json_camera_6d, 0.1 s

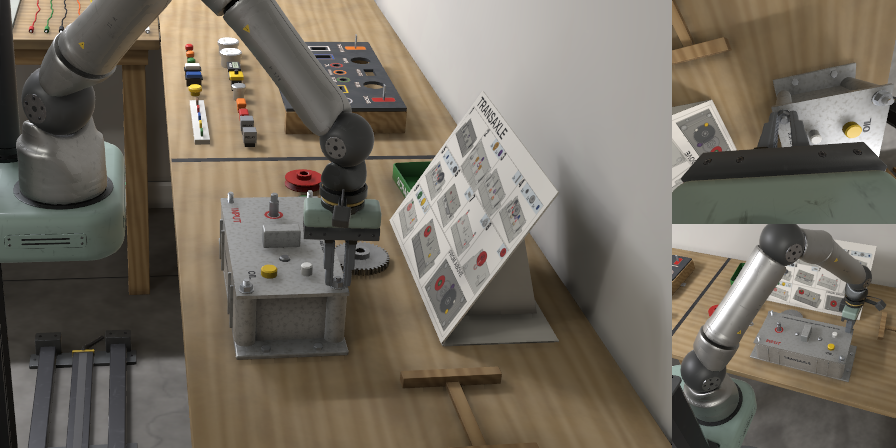R 3 79 1688, -5 89 46, -100 -3 -7, 16. Camera 957, 6 -89 -46
{"arm": {"position": [0.003, 0.079, 1.688], "rotation": [0.047, 0.459, -0.887, -0.997, -0.027, -0.067], "gripper": 0.016}}

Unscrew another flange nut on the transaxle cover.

{"arm": {"position": [0.003, 0.078, 1.689], "rotation": [0.479, 0.426, -0.768, -0.876, 0.177, -0.449], "gripper": 0.027}}
